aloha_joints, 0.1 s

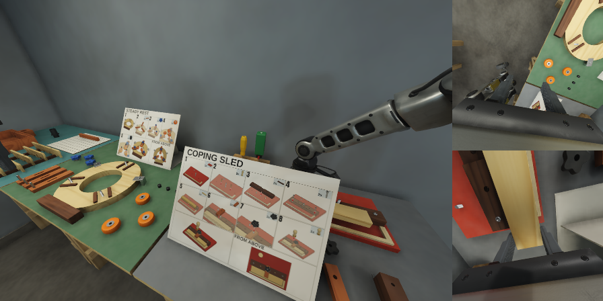R joints -47 135 11 97 123 -46 147, 431 -380 68, 0 0 -100, -78 63 0, 49. L joints 130 53 -111 86 -68 104 -88, 450 320 324, 0 0 -100, 87 -50 0, 58. Torso joints 445. Base. Head -17 29. Camera 127 -27 485, 84 -26 -48, -30 -96 0
[2.269, 0.925, -1.934, 1.503, -1.180, 1.810, -1.541, 0.53, -0.828, 2.359, 0.185, 1.699, 2.145, -0.805, 2.564, 0.45, 0.445, 0.000, 0.000, 0.000, -0.300, 0.504]

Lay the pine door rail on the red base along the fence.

[2.269, 0.925, -1.934, 1.502, -1.180, 1.810, -1.541, 0.53, -0.847, 2.364, 0.189, 1.692, 2.143, -0.796, 2.567, 0.36, 0.445, 0.000, 0.000, 0.000, -0.298, 0.504]
